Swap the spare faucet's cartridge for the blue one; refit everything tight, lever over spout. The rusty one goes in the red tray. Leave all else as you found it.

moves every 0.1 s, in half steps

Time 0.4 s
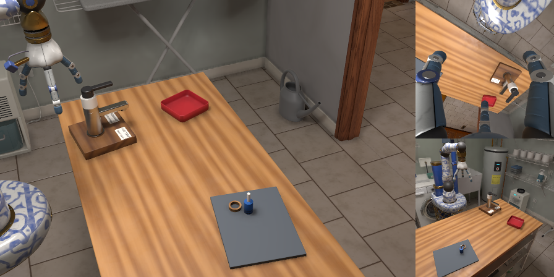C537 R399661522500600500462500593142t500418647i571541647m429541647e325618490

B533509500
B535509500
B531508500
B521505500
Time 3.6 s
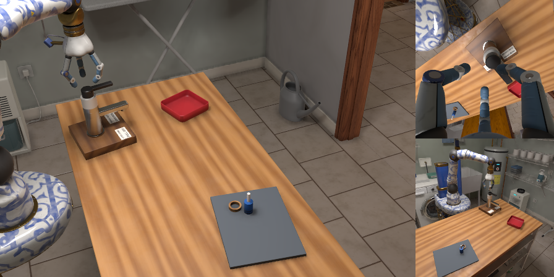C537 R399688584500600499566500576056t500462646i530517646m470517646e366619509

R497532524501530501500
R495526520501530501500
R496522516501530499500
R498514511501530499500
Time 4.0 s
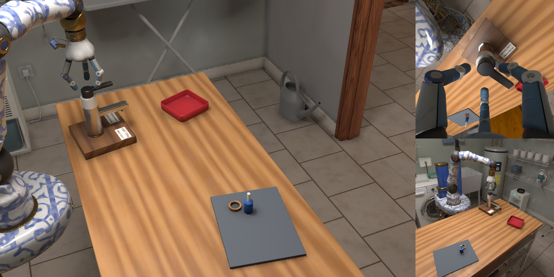C537 R398694588500600500580500560059t500463647i532518647m468518647e370620512

R499508507500528500500
R500504503500518500500
hold
hold
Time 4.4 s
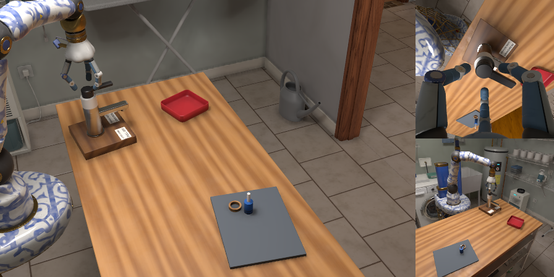C537 R398694589500600500586500551059t500463647i532518647m468518647e371620513

hold
R499510501t500503500i497499500m503499500
R496520502501502501500t500505500i495497500m505497500
R497528500t500505500
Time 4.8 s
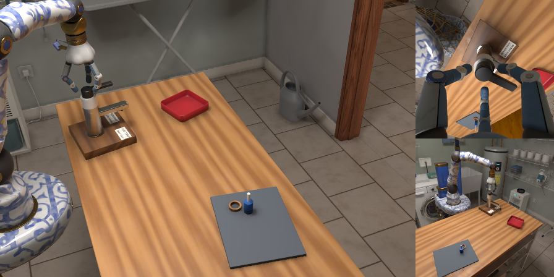C537 R398697589500600500587500550052t500466647i530517647m471517647e371620513

R499532499500500500500t500504499i494497498m505497498
R500526500t500513496i483491494m516491494
R500518500t500504499i495497499m505497499
R501508499t500508498i490494497m510494497
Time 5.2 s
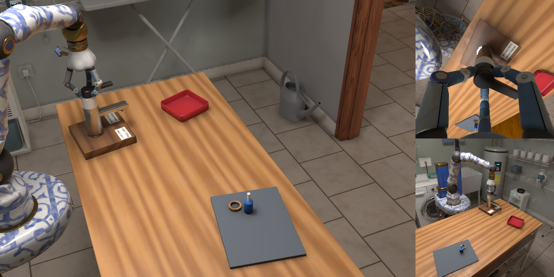C537 R398702589500600500586500550035t500473645i521512645m478513645e372621514

Rt500495502i508504503m494504503
Rt500494502i508505502m493504502
Rt500501500i498499500m503498500
R500500500t500519493i476486489m524486489
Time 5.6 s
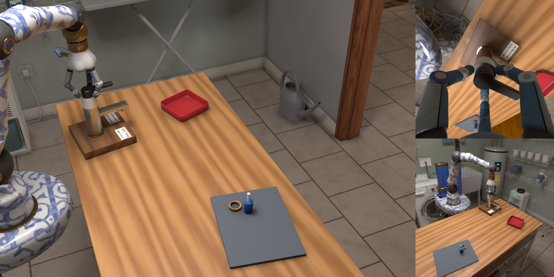C537 R398702589500600500586500550039t500471646i524514646m477514646e372621514

Rt500532484i461477474m538478474
Rt500501500i499499500m502498499
Rt500514495i484490492m518489491
Rt500526487i470482479m531481478
Rt500532482i464478471m537478470
hold
R500494500
R500486500t500531482m536477471
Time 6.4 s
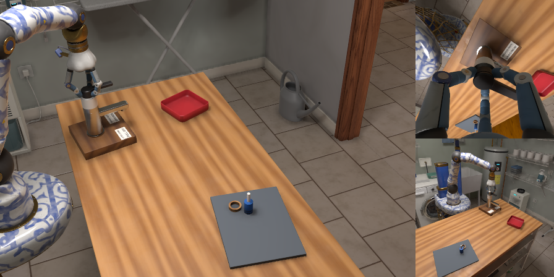C537 R398702589500600500587500550030t500475645i518512645m481512645e372621514

R499478499i466478472
R499478499
R500488500
hold
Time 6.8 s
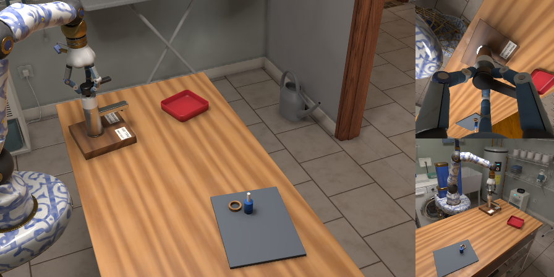C537 R398699589500600500586500550030t500475645i517511644m482513645e371620513

hold
Ri467479473m534474471
hold
R500498500
R501488499
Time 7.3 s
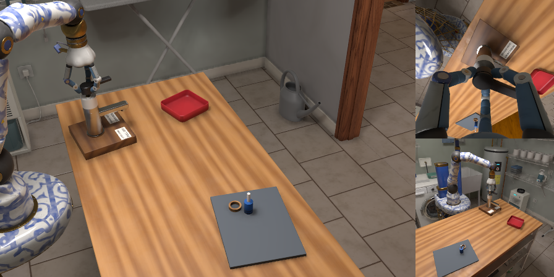C537 R398699589500600500586500550030t500475645i517511644m481513645e372620513

R503476497
R514472494
R532478489i468479474m533474471
R559494481
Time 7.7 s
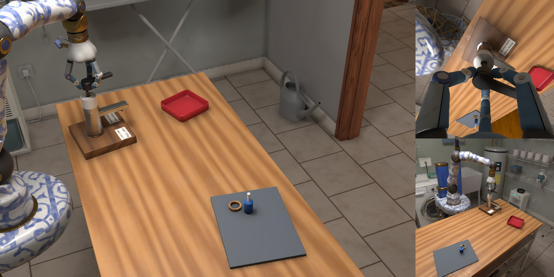C537 R401694588500600500586500550029t500475645i517511644m481513645e371620513

R578508474
R592518468
R599518466
R600520465t500532481m533473470e552516494
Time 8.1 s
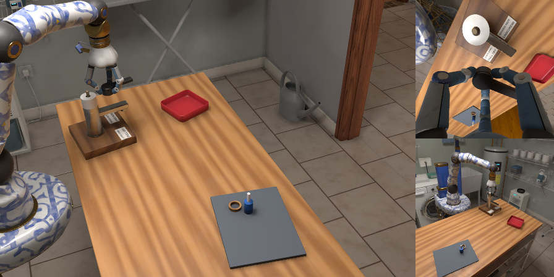C537 R419697582500600500586500550029t500475645i517511644m481513645e378622512

R600520465
R602522463
R600524465
R596534469i469480475
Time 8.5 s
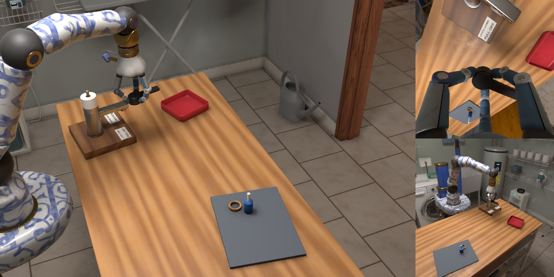C537 R440702575499600500586501550029t500474645i517511644m481512645e390627511

R589548471501500499500
R574568476
R558584478
R536594487i470480476
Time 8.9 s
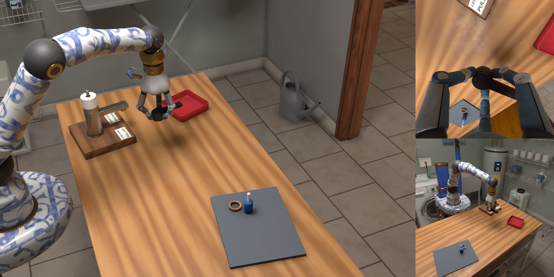C537 R456715569499600500586500550029t500475645i517511644m481512645e401634511

R520596494
R506590500
R500582500e527524503
R499572499
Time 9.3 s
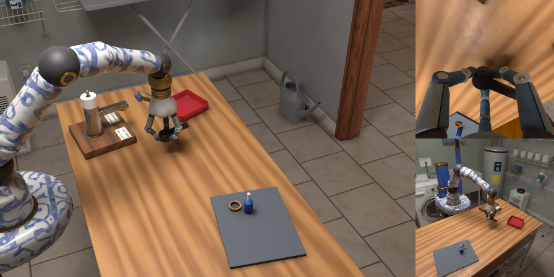C537 R459734569500600500586500550029t500475645i517511644m481512645e408639513

R500560500
R500548500
R500538500i471480477m533472470
R499528499
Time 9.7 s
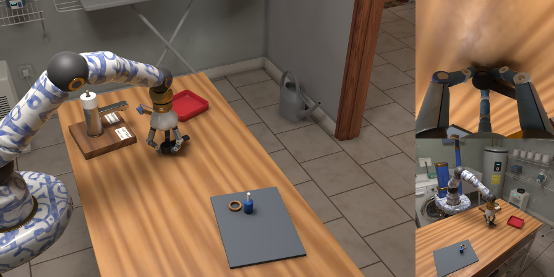C537 R459745568500600500586500550029t500474645i517511644m481512645e412643514

R500518500t500525487i477484484m528481480
R500508500t500509497i492494496m510492495
Rt500499500i500500501m500500501
Rt500499500i500501500m499500500
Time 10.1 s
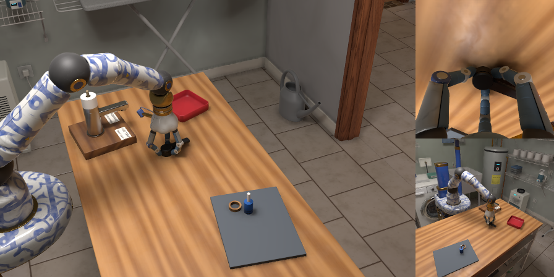C537 R459747569500600500586500550032t500473645i518511645m480513645e412644514

Rt500499500i501501500m499500500
Rt500499500i501501500m498501500
Rt500495500i506503500m494503500
Rt500493501i510505501m492504501
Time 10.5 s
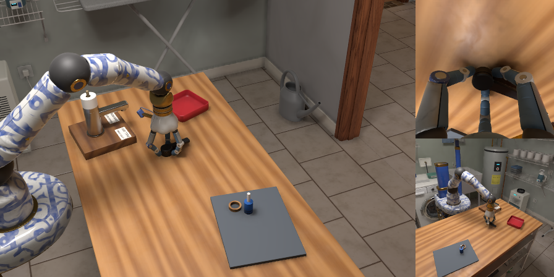C537 R459747569500600500586500550036t500471645i520513645m478514645e412644514

Rt500491501i512506501m491504501
Rt500492502i511505502m491504502
Rt500493502i509504502m492503502
Rt500499501i501500501m499500501
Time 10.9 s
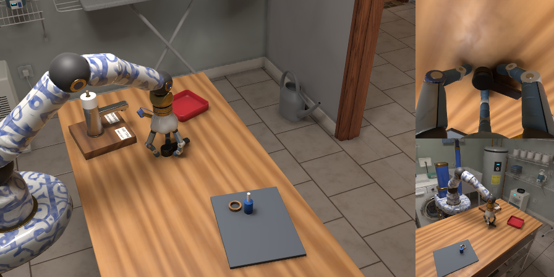C537 R459747569500600500586500550054t500464646i530517646m471517646e412644514

Rt500508498i490494497m510494497
Rt500517495i479488492m520488492
Rt500522492i474485488m526485488
R500500500t500492502i510506503m490506503
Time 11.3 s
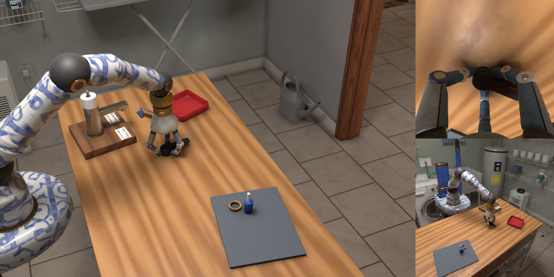C537 R459748568500600500586500550032t500472644i519511643m481511643e412644514

R500488500t500485503i519511504m482511504
R500474500t500483503i521512504m479512504
R500450500t500491501i511506502m489506502
R499428501500502500500t500499500i502501500m498501500
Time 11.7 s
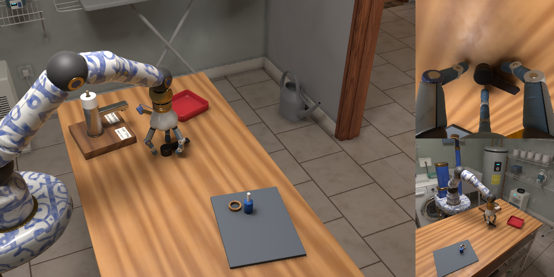C537 R459742568500600500586500550070t500457647i537522647m463522647e410642513

R492410503500516500500t500503500i497498500m503498500
R482400505500530500500
R468400511499538501500m502499500
R454406515499540501500
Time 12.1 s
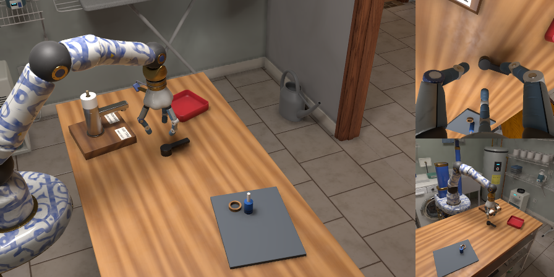C537 R455723570500600500594500534064t500460647i535520647m465520647e401634513

R440416521500540500500
R429424524500540500500e445466498
R419436529499540501500
R413444529499540501500
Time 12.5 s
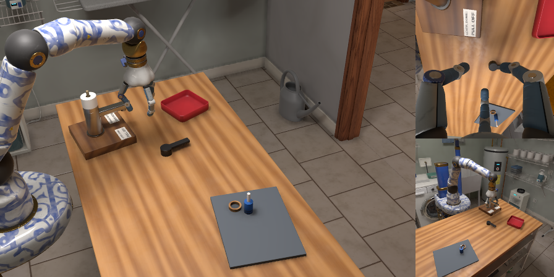C537 R441706575501600500600499506064t500460647i534520647m465520647e389627513

R409452531499538501500
R406458531501538501500
R405468532501540501500
R402478535500540500500
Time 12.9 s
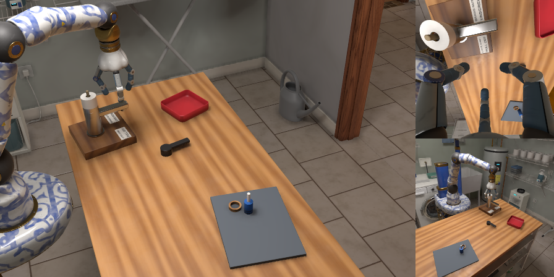C537 R422697581501600501597499478064t500460647i534520647m465520647e377622513

R407488534499540501500
R416496529499540501500
R430502523501540501500
R444504519501538501500
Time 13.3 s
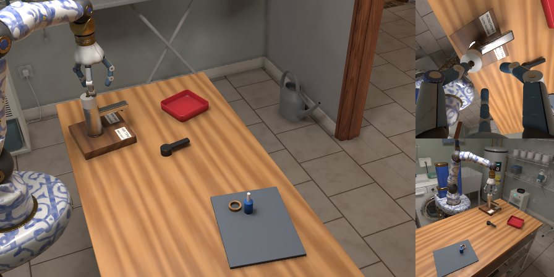C537 R404696587501600500587499451064t500460647i534520647m465520647e370620514

R461502513501538501500
R476502508500538500500
R487500505500524500500
hold
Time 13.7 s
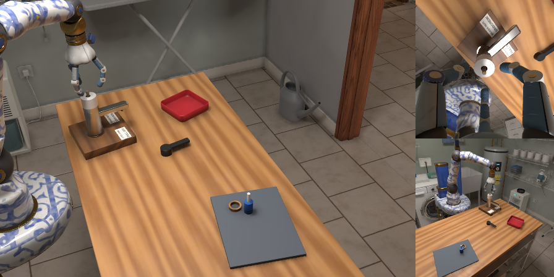C537 R398697589501600500573500431064t500460647i534520647m465520647e368620514

hold
hold
R501510499t500503499i497498499m503498499
R501522499t500508498i490495497m510494497
R501536499t500504499i496498499m504498499
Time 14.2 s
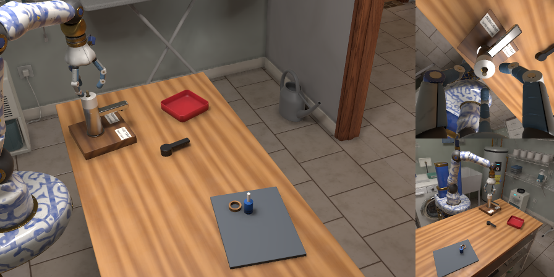C537 R398699589500600500573500431057t500463646i531518646m468518646e368620514

R500544500t500500501i501501500m499500500
R500544500t500497501
R499538499m497502501
R499528499
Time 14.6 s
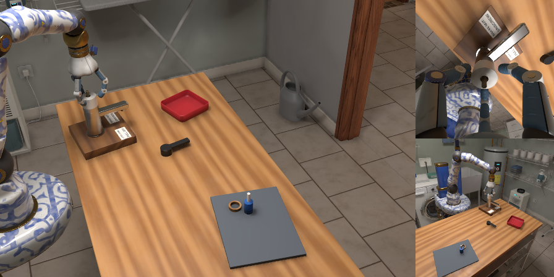C537 R398708589500600500573500431058t500463647i532519646m468518646e370620516

R500518500
R500510500i500500501
hold
hold
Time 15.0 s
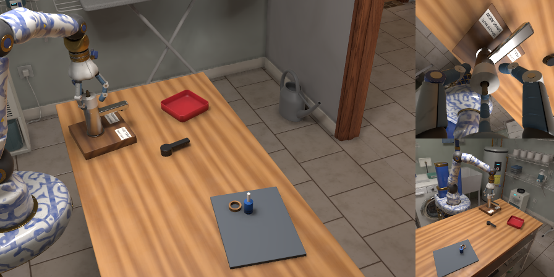C537 R398710589500600500573500431059t500463647i532519647m468519646e371621516

Rt500503500i498499500m502499500
Rt500505500i495497500m504497500
Rt500505500
Rt500505500i495497500m504498500
Rt500505500i495497500m504498500
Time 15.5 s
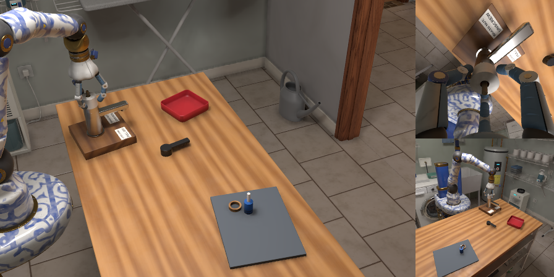C537 R398710589500600500573500431049t500468647i528516647m471516646e371621516

Rt500505500i495497500m504498500
Rt500501500i499499500m501500500
Rt500514495i483490492m517490493
Rt500527487i468481480m532481481
Rt500536480i458476468m542476469
